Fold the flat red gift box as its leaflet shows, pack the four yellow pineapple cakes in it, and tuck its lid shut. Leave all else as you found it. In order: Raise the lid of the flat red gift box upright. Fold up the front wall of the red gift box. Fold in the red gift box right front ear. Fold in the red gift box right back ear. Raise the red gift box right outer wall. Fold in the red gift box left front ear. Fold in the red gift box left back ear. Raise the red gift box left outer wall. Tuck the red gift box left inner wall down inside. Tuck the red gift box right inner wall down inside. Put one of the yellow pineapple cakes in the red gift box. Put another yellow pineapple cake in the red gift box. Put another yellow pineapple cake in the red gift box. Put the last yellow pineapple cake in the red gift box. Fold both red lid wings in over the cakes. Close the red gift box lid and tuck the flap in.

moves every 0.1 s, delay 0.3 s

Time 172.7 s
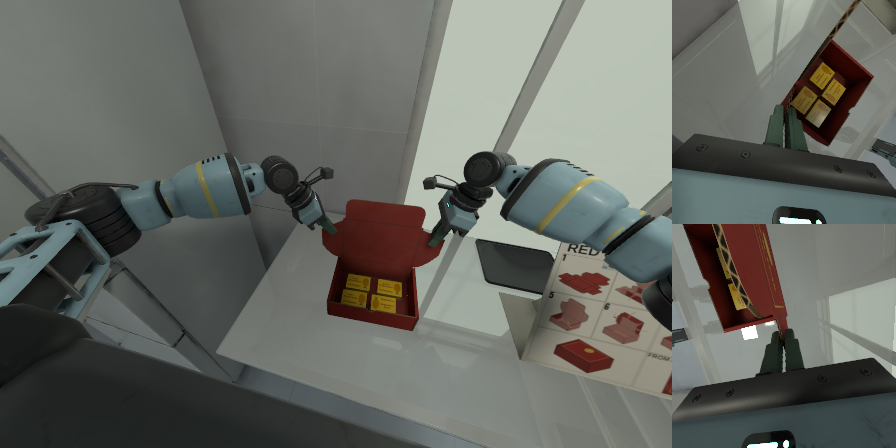C541 R565605353474597503523503597003e607552280 L502603364553584511524497403003e407556316 E514540

hold
R498500496502511499505 L500500497502492500505
R496500492503523499500 L499500494504484499500
R495501489504527499500e520495487 L500500491505481499500
R495501490504527499500 L501500491505480499500
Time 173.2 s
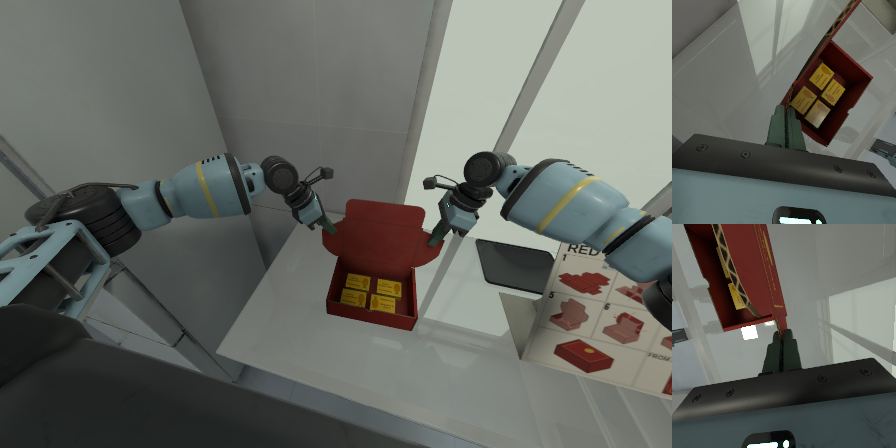C541 R565604353475597506530502596002e609552278 L502603363553584514529498404002e406556315 E514540

R495501491503527500500 L502500492504480498500
R495502491503528500500 L503501492503481498500
R494502491504528501500 L503501492504481498500e505502502
R494503492504527501500 L503501492504481497500
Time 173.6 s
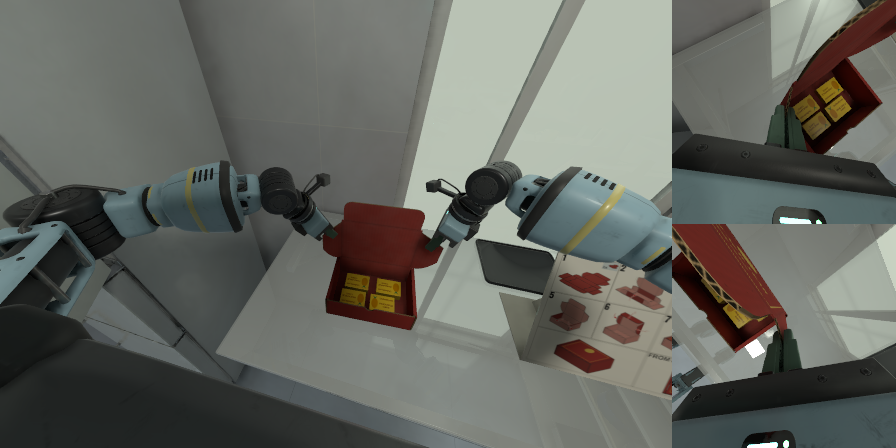C541 R563604348481596522565496576002e616551273 L502603360547581536556504417002e403555314 E514540

R494503493504527501500 L504502493503481497500
R494503494504527502500 L504503493503481497500
R493503494504527503500 L504502493503481496500
R493503495505527503500e494501505 L504502493503482496500
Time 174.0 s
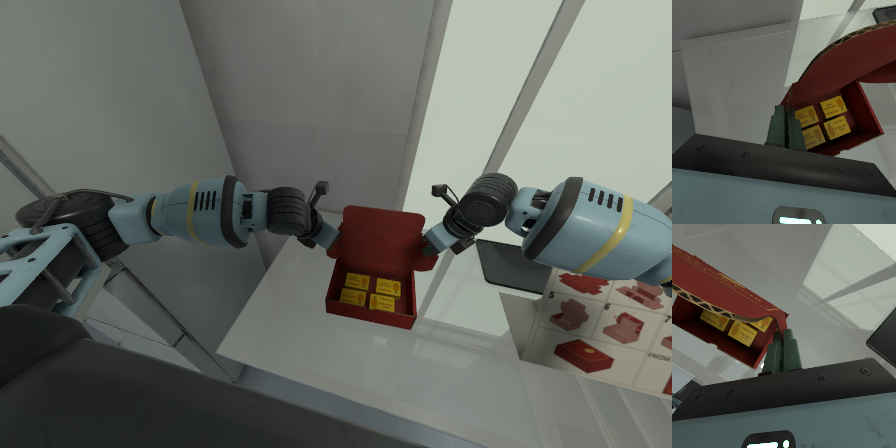C541 R560605345491593535590493543002e619551271 L503604357537576553578505438002e406558315 E514540

R493504495505527503500e492501506 L504503494503482496500
R493504496505527504500e491504507 L505503494503481496500
R493504497505526505500 L505503495503481495500
R493504497506524504500 L504504495503483495500e522510504
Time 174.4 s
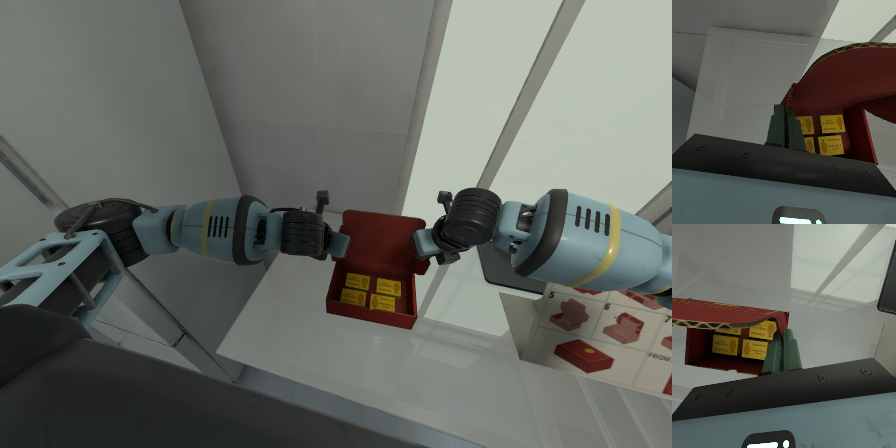C541 R557606343503590543600495503002e617552273 L504604354524571566593503463002e413563317 E514540

R495507493509515501500 L502506492507490496500
R497510489513504498500 L499509488513498497500
R498512486515499496500 L497512486515502497500
R498513487515498496500 L497513486515502498500
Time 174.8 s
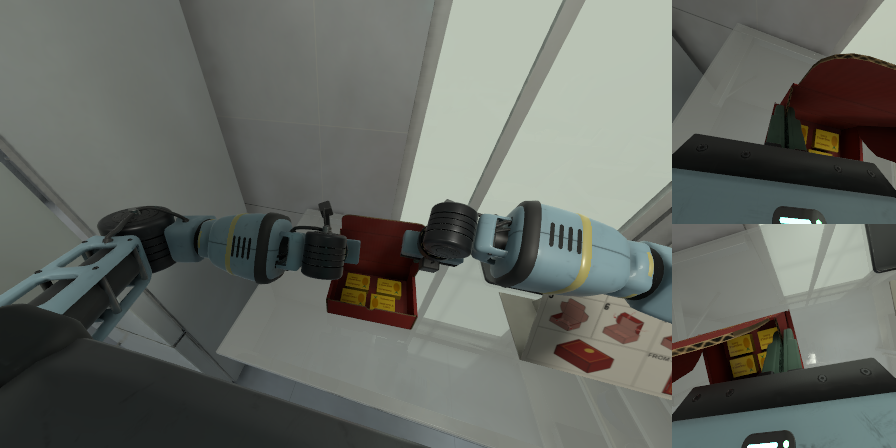C541 R554608341514585551596502471003e613555275 L505606351512563576599498486002e422568318 E514540

R498514488515498495500 L497513488515502498500e499515495
R498513489513498495500 L497513489514503499500e500513496
R499509493507498497500 L498508493508502500500e500508497
R499504498501499499500 L499503497502501500500
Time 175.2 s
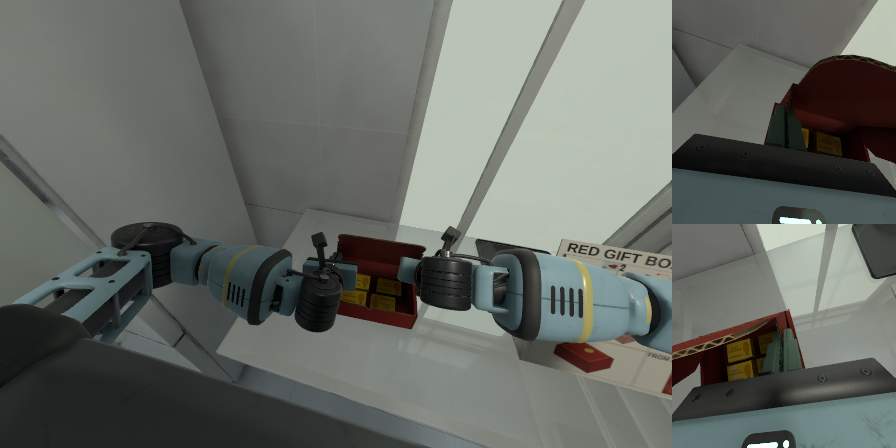C541 R553612335517568571596503474003e615561272 L504611346517542589598497483002e421575316 E514540

R500502500499500500500 L500501500
hold
hold
hold
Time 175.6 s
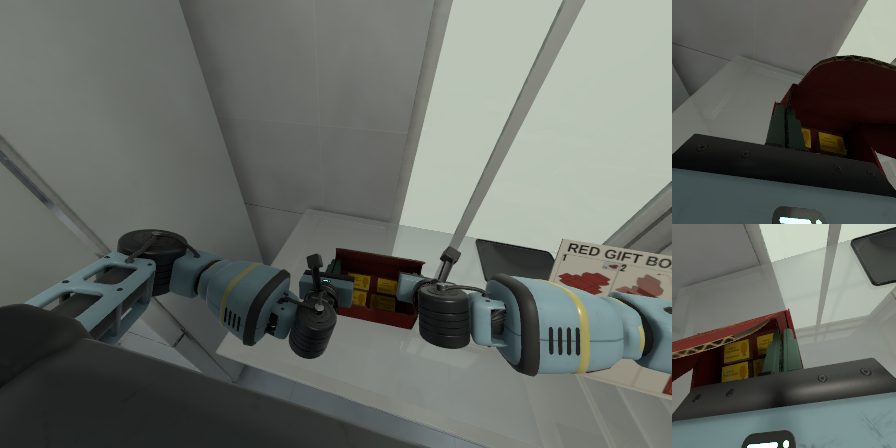C541 R553614333518562576597502475002e615564272 L503612344519534592598498481002e420577315 E514540

R499505498504500499500 L500505498504500499500
R499509495508500498500e496508501 L499508495508500498520
Re497505502 L499506496
R499502499500500499500 L500502499501500499500
hold
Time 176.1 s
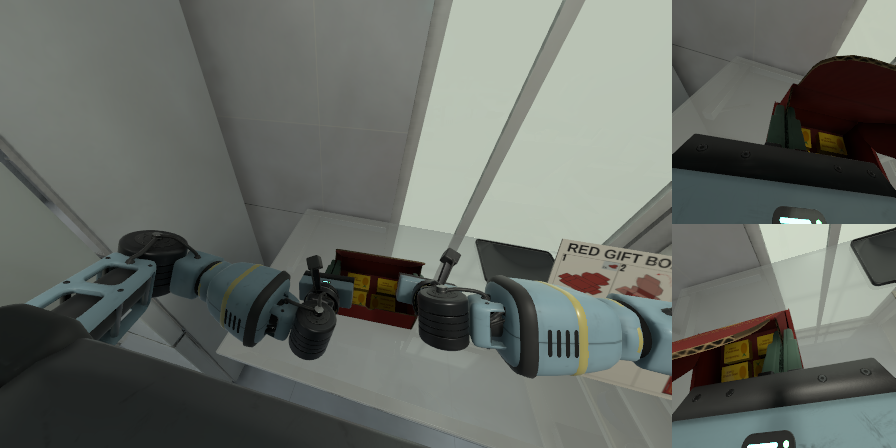C541 R552616332518558579597503475003e615566272 L503614343519529594598498480002e421580314 E514540

L500498498498500500500
L496492487492501501500e495491501
L490485478485502502495e486484502
L477479485479502504500e469474500
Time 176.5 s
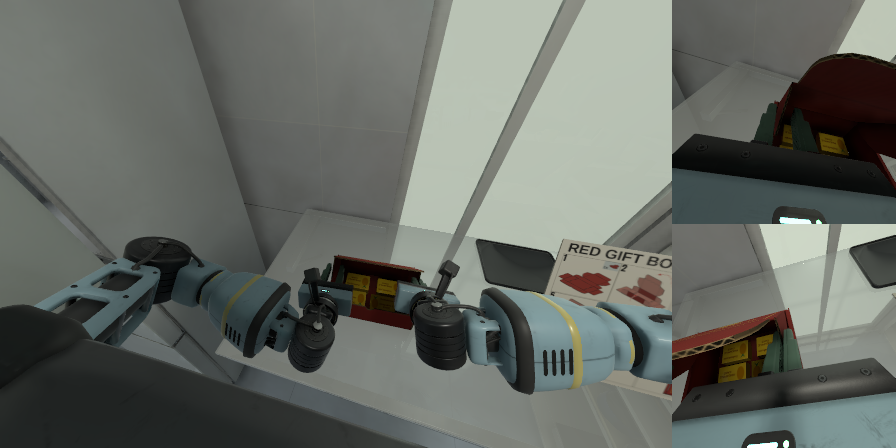C541 R552616331519556581597502476002e614566272 L503614342520526594598497480022e421581314 E514540

R500502500 L467477497474502505495
R500504499503501499500 L473476502472502504495e461472493
R500507497506500499500 L485477500472501503495e478487494
R500508497507500498500 L498478498471502502497e495494499
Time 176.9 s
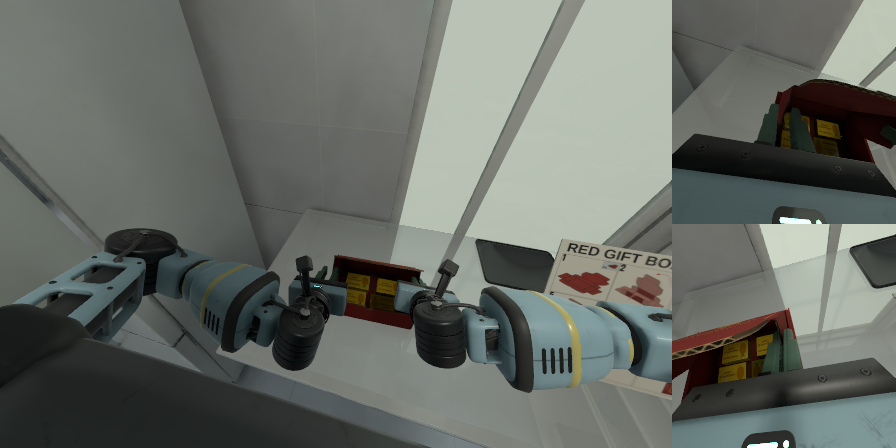C541 R552616332519556581597502476002e614566272 L496607336520550584598496478014e409570314 E514540

R500508497507500498500 L508478495469503501497e508490506
R500509497508501499500 L520484491468503502500
R500509497508501499500 L532491486468502504497
R500509497508500498500 L543497480471502505500
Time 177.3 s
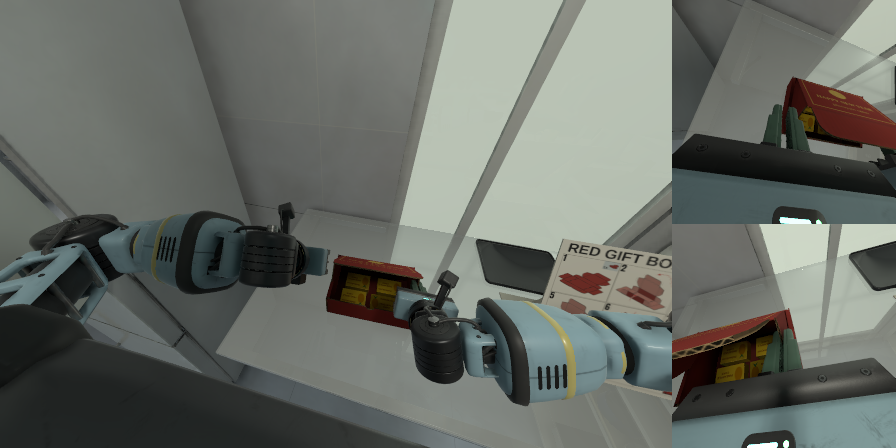C541 R552619330520547586597502476002e613570272 L491597336520581555597491478002e405565313 E514540

R500509497508500498500 L549501478476502505500
R500507498506500499500 L550506478483502504500
L548508479490502503500
L541508482494502502500e542500501
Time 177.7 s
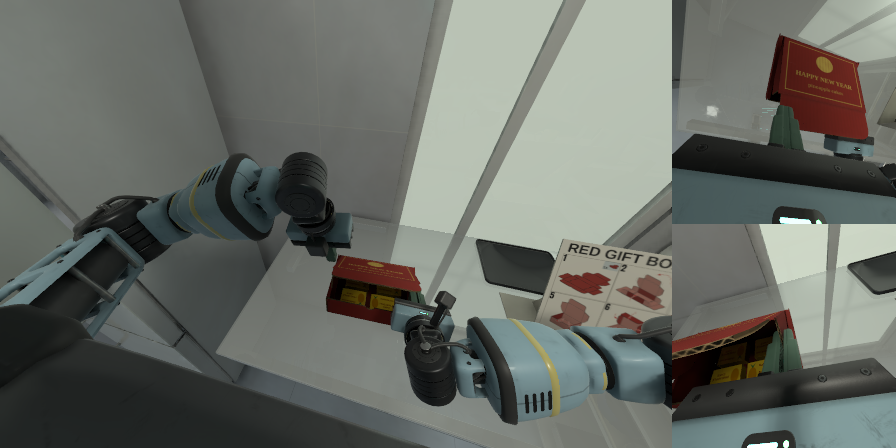C541 R552622329521534592597503476002e611576271 L506593329516598513597486480000e427563320 E514540

L531507487
L518505492
L507503497500500500500
hold
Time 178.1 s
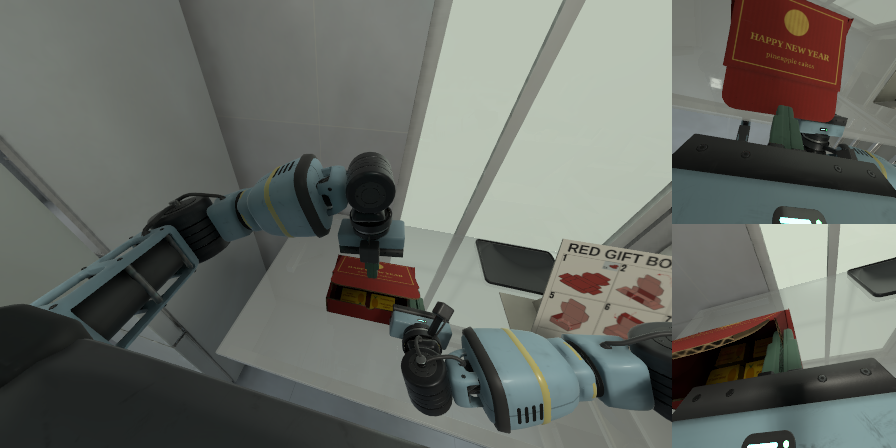C541 R551623329522530593597503476002e610577271 L526596320512599497597488479000e446564321 E514540

hold
hold
R500501500499500500520
hold
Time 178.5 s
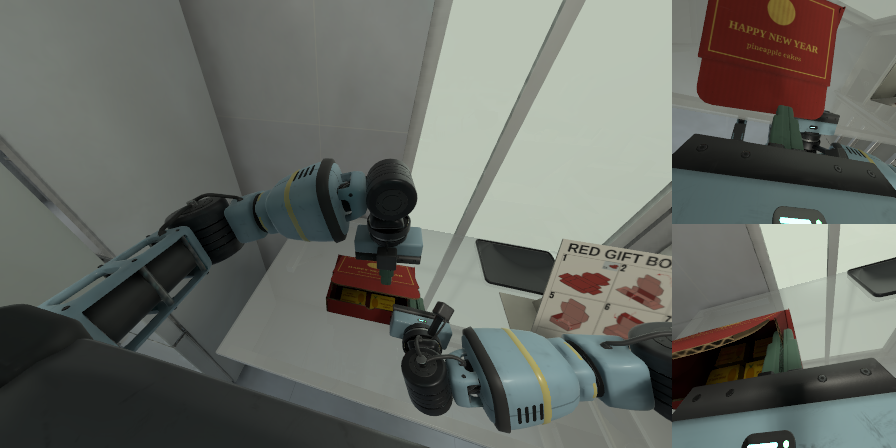C541 R552623329522530593597503476002e610577271 L529597319512599497597488479000e448564321 E514540

R500501500
hold
R500500500
R499497491
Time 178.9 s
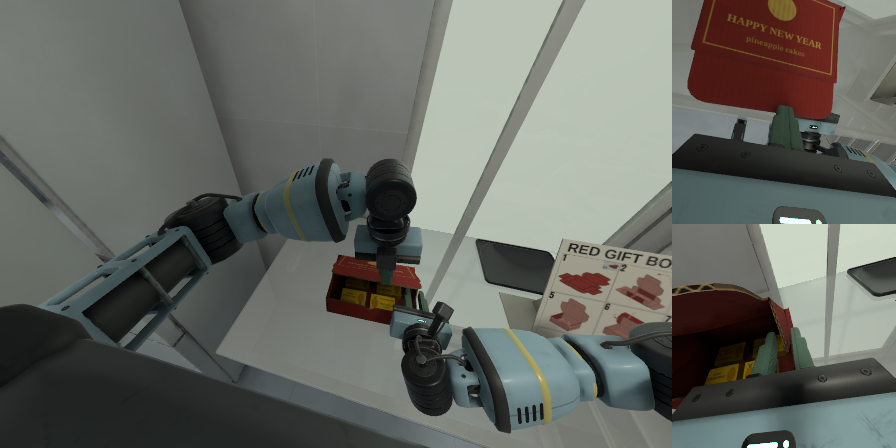C541 R552624329522531593597503476022e610577271 L529597319512599497597488479000e448564321 E514540

R497492476500500500509e502500498
R513493474496500499500e515492491
R539497484491500497521e535479478
R547502499484500498500e540468475
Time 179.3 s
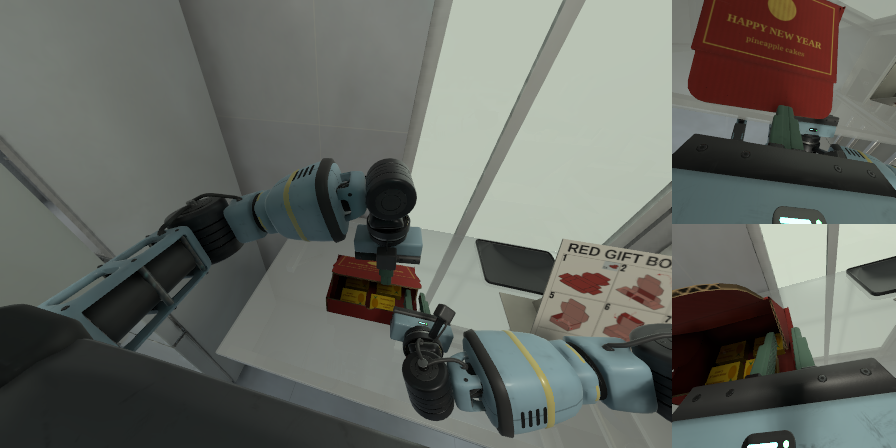C541 R551622324521531592597503477023e611578270 L529597319512599497597488479000e448564321 E514540

R536504513478500502509e529464482
R523504524474500505500e516465493
R515504530472501506511e505467503
R511504534472501507500e496472512
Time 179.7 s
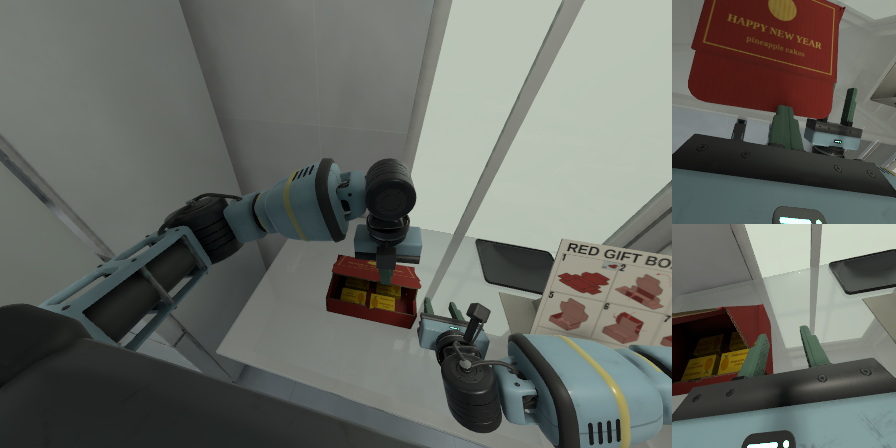C541 R567622323522551583597496477053e625566262 L529597319512599497597488479000e447564321 E514540

R509503538473501508500e489483515
R504505539475501510512e484497518
R497503540479500512500e479501521
R492506539482499514511e473505524
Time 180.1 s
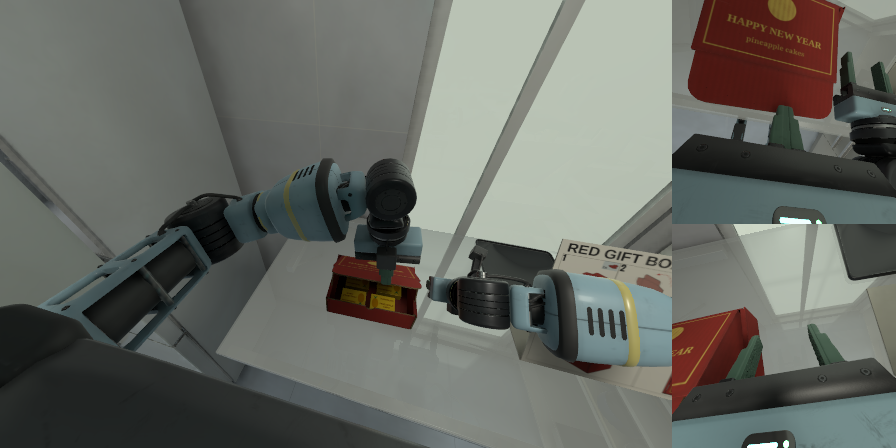C541 R573624337516582555597496477064e624554265 L529597319512599497597488479000e448564321 E514540

R483505536486498515500
R474507531488498516500
R465512525489498516505
R455513520492497515500
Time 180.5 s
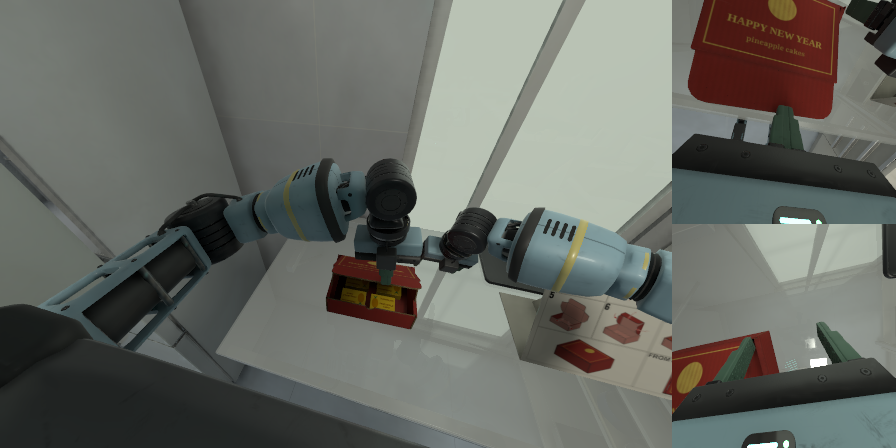C541 R569625355497595531597510478088e613556275 L529597319512599497597488479000e448564321 E514540

R449516515495496513503 L499505498
R451518512497497509500 L497516492500501500500
R460517509499498506500 L496526488
R472514504e476507506 L496529488500501500500
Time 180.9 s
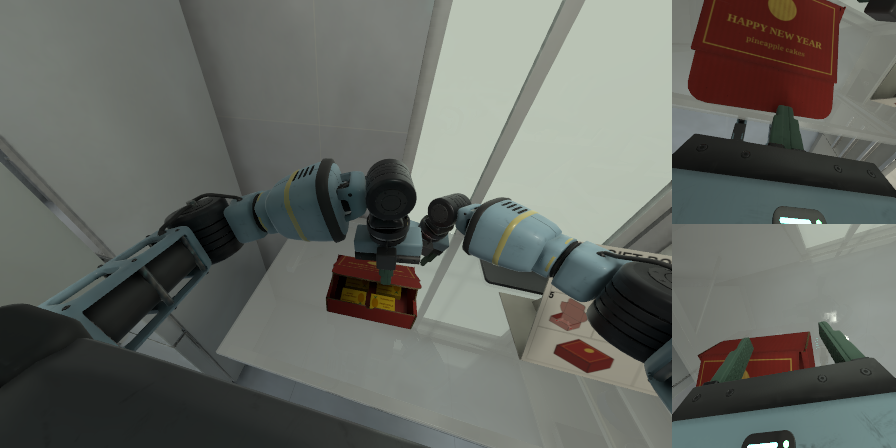C541 R550631364474595517593529480096e594565285 L529598319512599497597488479000e448564321 E514540

R483512499e489503502 L497529489
R488510495e498504500 L497530489
R491509493 L497530491
L498527493
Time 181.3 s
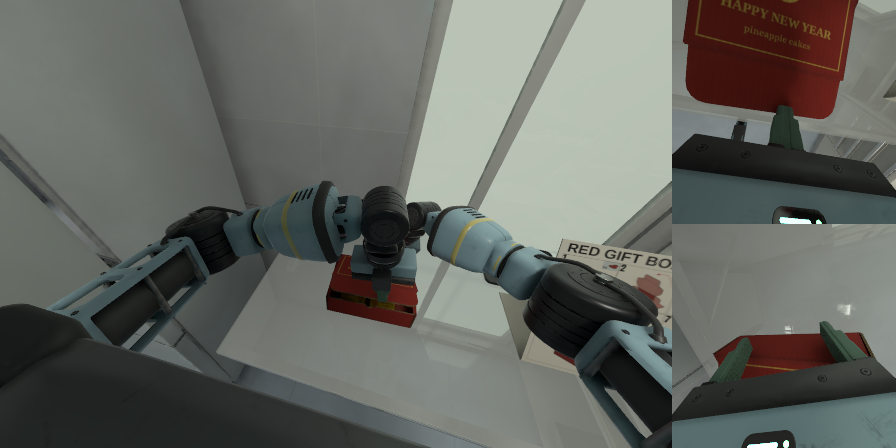C541 R537637366469594516592534481096e582569287 L527609313512599497597488477000e445571320 E514540

L499524495
L499523496
L500520497
R500500500 L500520499
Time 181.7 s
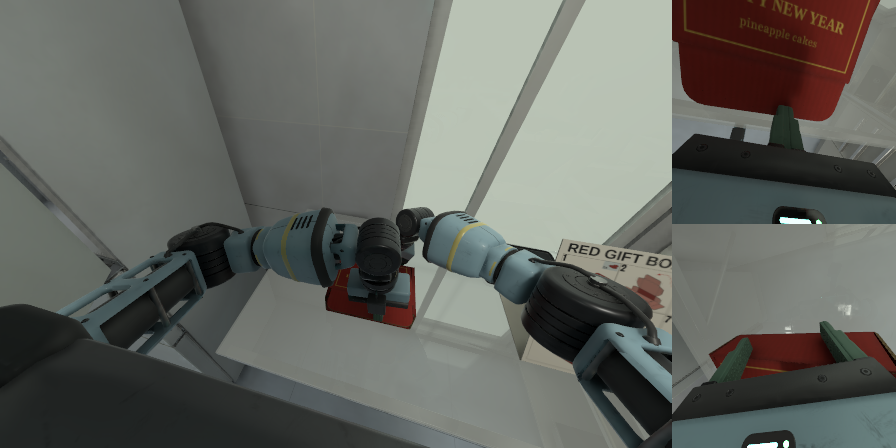C541 R535640364469594516592534481096e582570287 L526621310512599497597488477000e443578317 E514540

L500519501
L501517506
L502516511
L503516514e502501500
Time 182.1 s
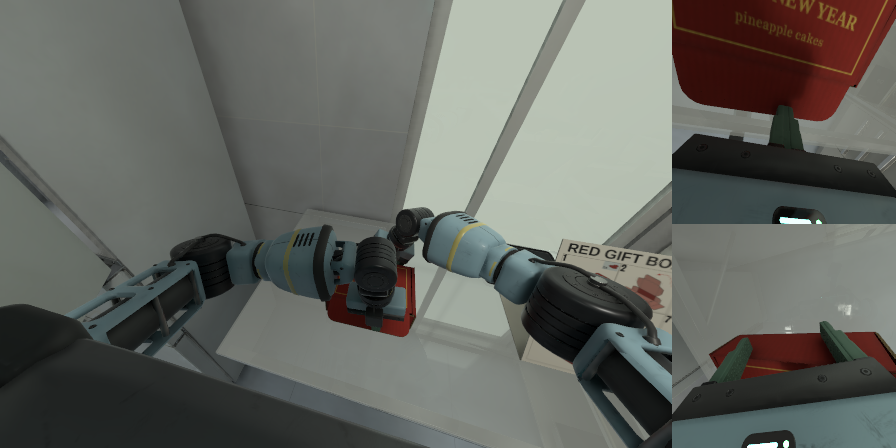C541 R535640364469594516592534481096e582570287 L526630309512599497597488477000e443582316 E514540

L502517512501500501500
L500516503502500504500
L499518496502500505500
L499519499
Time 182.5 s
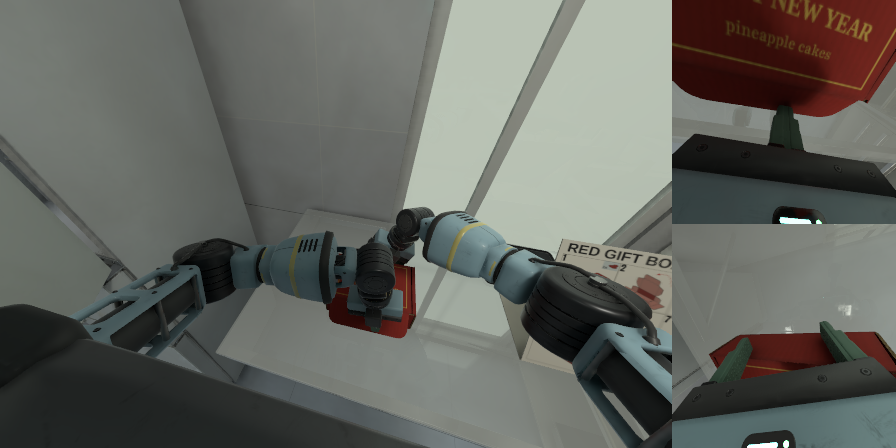C541 R535639364469594516592534481096e582570287 L527636313511599496597488477000e443583315 E514540

R499501499 L499516502
hold
hold
hold
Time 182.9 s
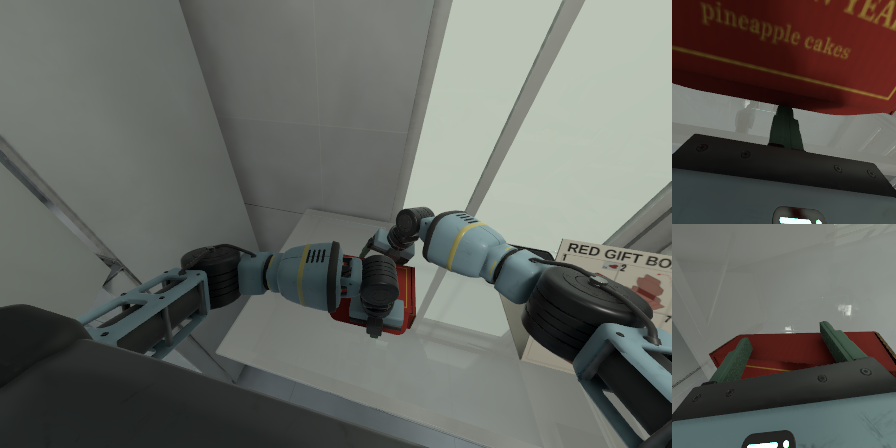C541 R535639364469594516592534481096e582570287 L527644311507600497597493477000e445586313 E514540

L500500502
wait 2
L500493504501502500500
L500485506501504500500
L501480509501506500500
L501480510501508500500
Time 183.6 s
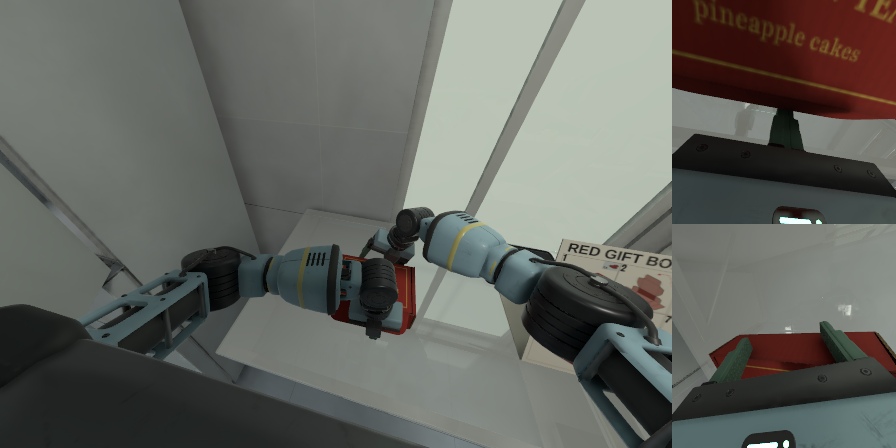C541 R535639364469594516592534481096e582570287 L526644311507600498597493476000e445586313 E514540

L502480509501510500500
L502479510502511501500
L503480512502513501500
L504483514501515500500
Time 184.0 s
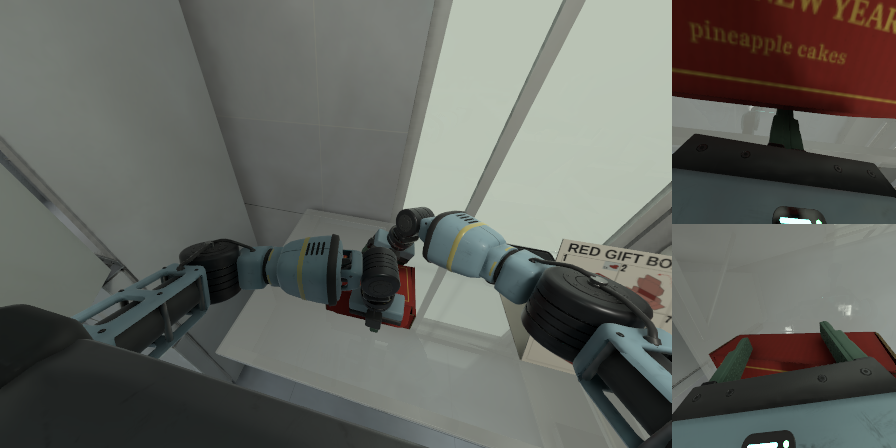C541 R535639364469594516592534481096e582570287 L527636314507600498594493466000e446581316 E514540

L504489516501514499500
L504496517501511497500
L503498511499507490500e485500501
L502498504496503483500e470507498
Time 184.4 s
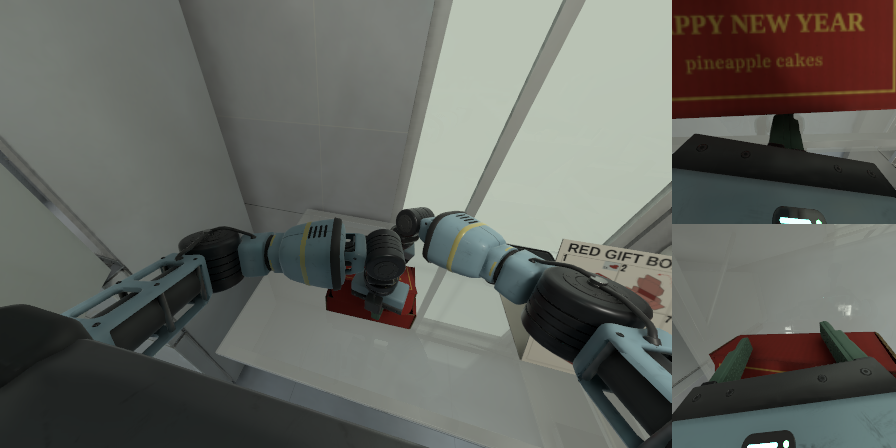C541 R535639364469594516592534481096e582570287 L528629319505600498585494448000e448577318 E514540

L500499501495500479500
L499500501495500479500
L498500500495500479500
L498499499495500478500
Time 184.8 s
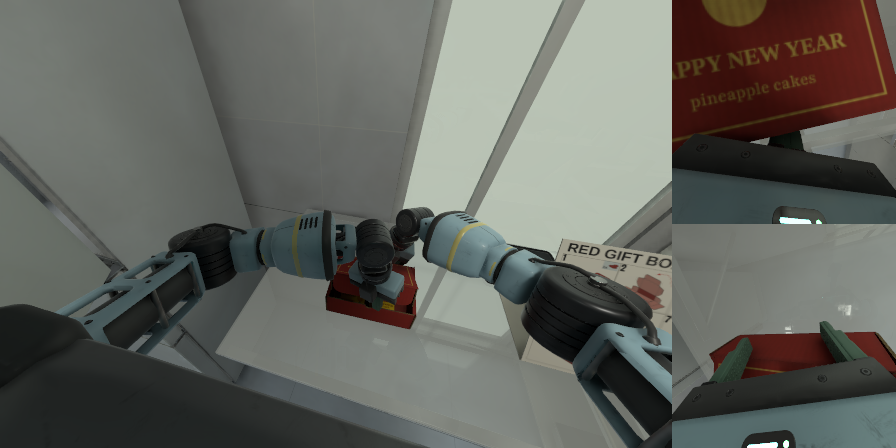C541 R535640364469594516592534481096e582570287 L529629322523597494578478441000e438580317 E514540

L498499497494500478500
L497499497494499480500
L498499499497499487500
L499500501499500494500
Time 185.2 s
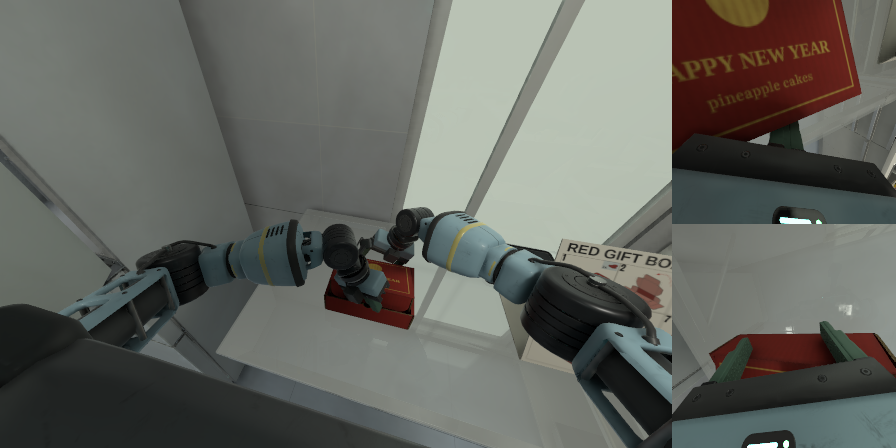C541 R535639365469594516592534480096e582570287 L529629321551585487567451444000e423588311 E514540

hold
L500500501
hold
hold
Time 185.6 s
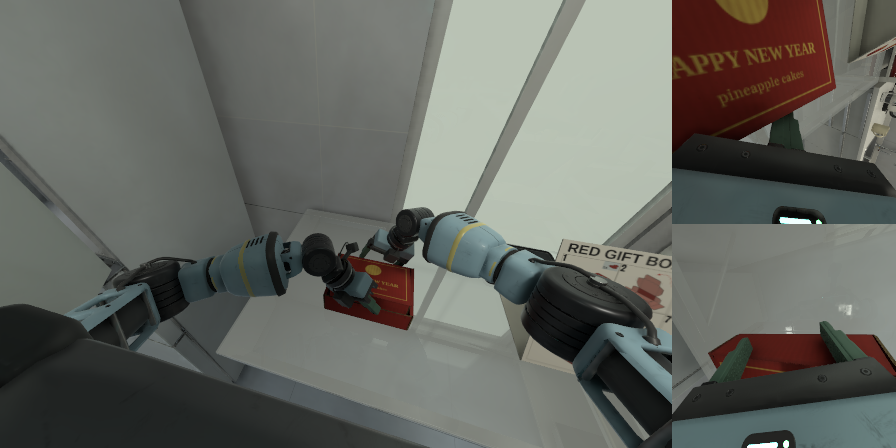C541 R535640364469594516592534480096e582570287 L528629320563576484559440446000e419591308 E514540

L496500498499502499500
L492502495499503499500
L493508495
L497514496
L500518498
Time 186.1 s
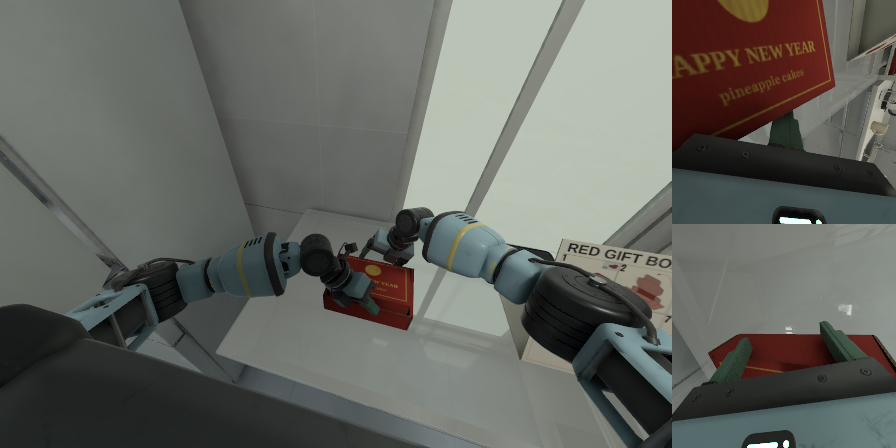C541 R534640364469594516592534481096e582570287 L526629319563576483558439445000e417591307 E514540

L500518500500500500500
L500516500
L500514500
L501509500
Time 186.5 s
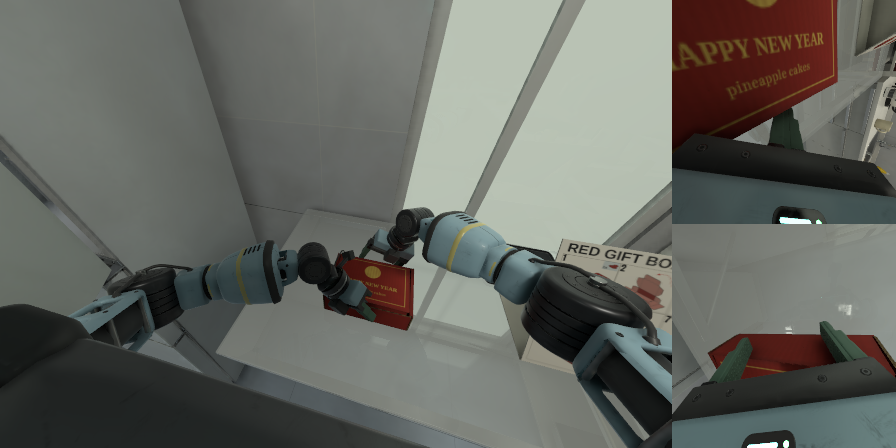C541 R535640364469594516592534481096e582570287 L526636318563576482558439445000e417593305 E514540

hold
hold
hold
hold
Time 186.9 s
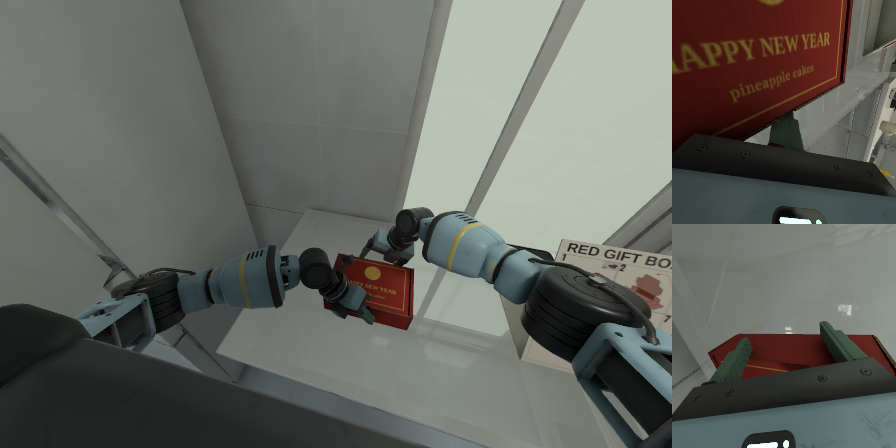C541 R535640365469594516592534481096e582570287 L526639319562577484559441445000e418594305 E514540

R501483504 L501485499e497493504
R503465507 L500466498498501498510
R506450506 L495448499500499501509
R511449497500500499497 L487446496501496506527
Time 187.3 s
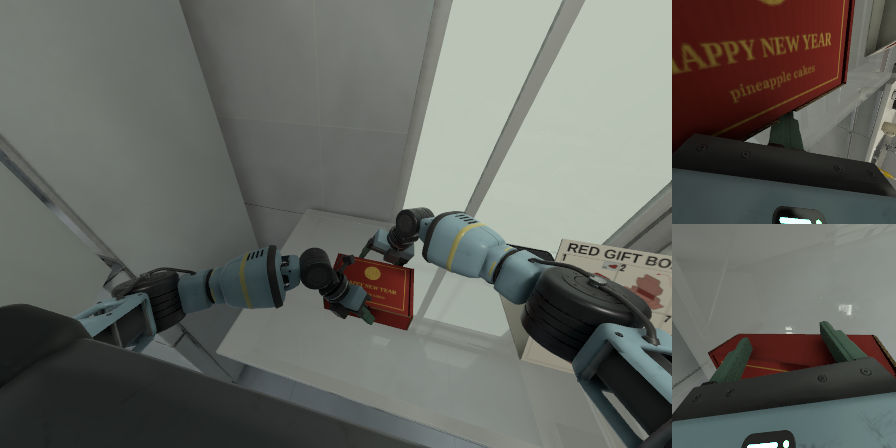C541 R535637364469594516592534481096e582569287 L525637318562577483559441445000e417593306 E514540

R524453486501502497500e538471492 L474451494504492514500
R535464476502503495496e551473483 L463463490506489520540
R542476468503504494500e554479476 L462475491506489521500
R545483464503504494500e551484470 L468484493505490518500
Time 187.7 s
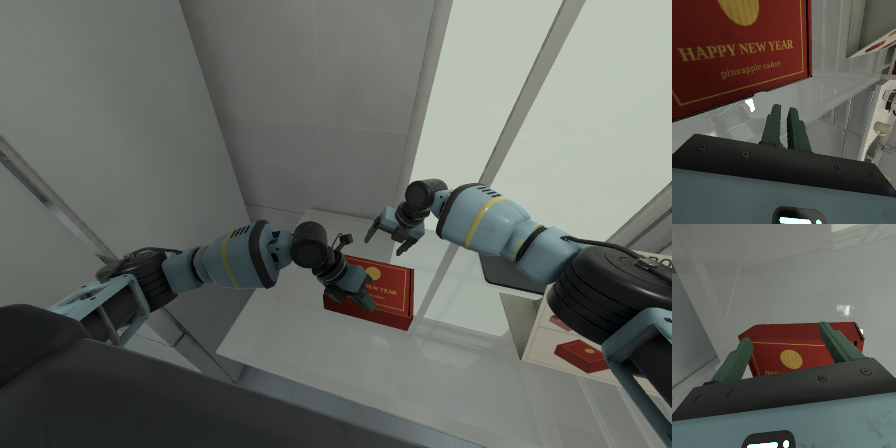C541 R541616364471594518593532480093e593557286 L519615316554583489568449447025e414581311 E514540

R542488465502504495500e544488469 L482492496503494510500
R539494467502504495497e538491470
R530500473501503495500
R520498482501502497500
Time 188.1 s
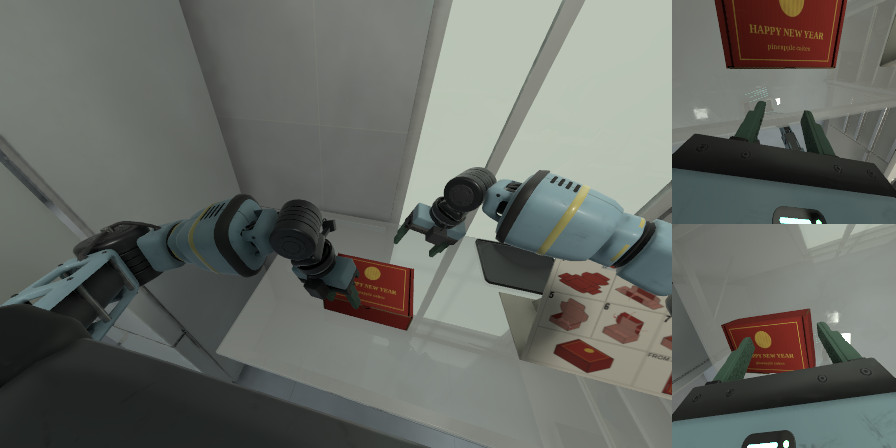C541 R559607349481595524594525476089e615550275 L506607314533594502584471455051e412572315 E514540

R510500491
R504501497
hold
hold
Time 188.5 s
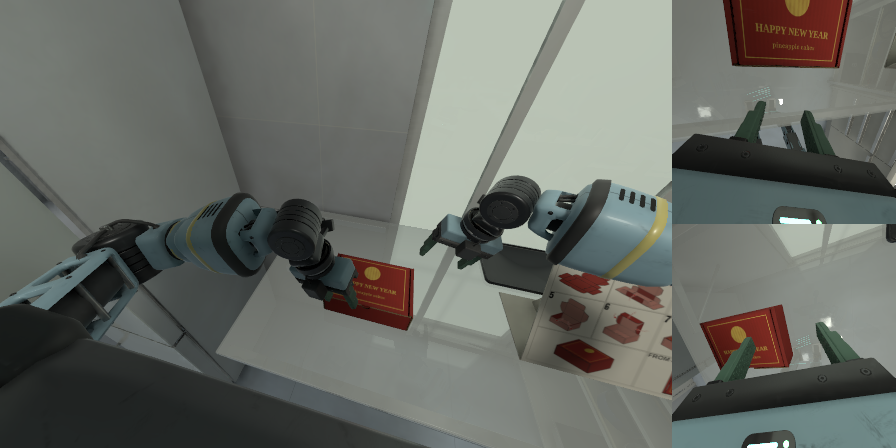C541 R568606340486595526594521473086e624548266 L506607313533594502585472455051e412572315 E514540

hold
hold
hold
hold
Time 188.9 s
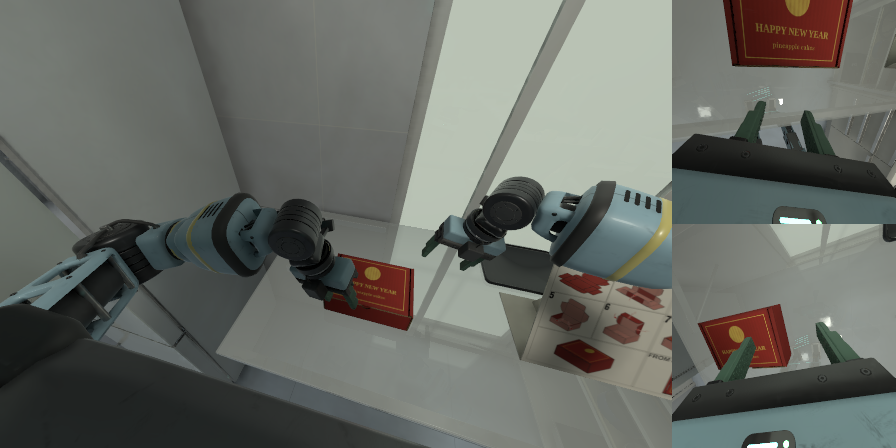C541 R569606340486596526594521473086e624548266 L506607313533594502585472455051e412572314 E514540

hold
hold
hold
hold
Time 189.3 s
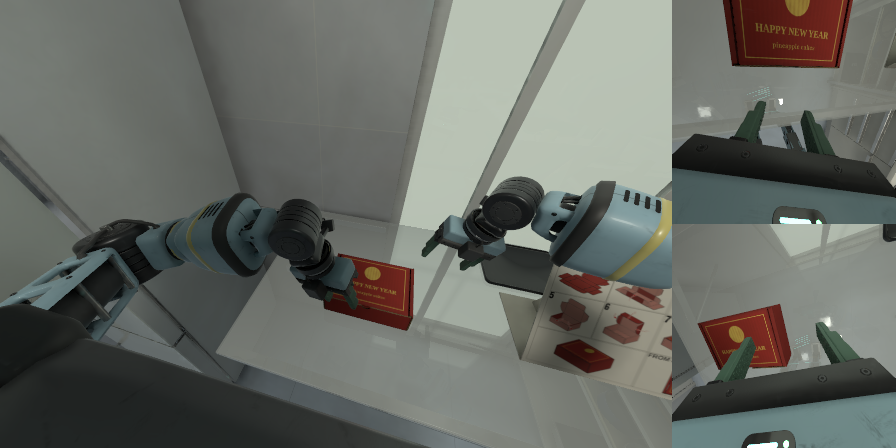C541 R568606340486596526594521473086e624548266 L506607313533594502584472455051e412572314 E514540

done
